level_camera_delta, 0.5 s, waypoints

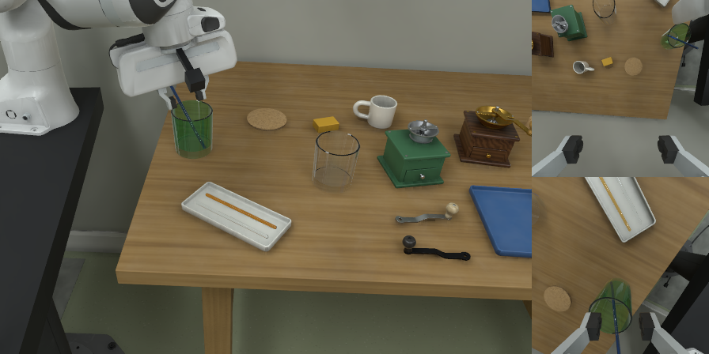R -121 430 763, 16 99 -5, -89 12 -43, 40. L 68 176 990, 7 100 -6, -100 6 -3, 80. Camera 581, 3 62 78, 100 -5 0

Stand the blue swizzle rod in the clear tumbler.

R433485605490536454500 L500500500
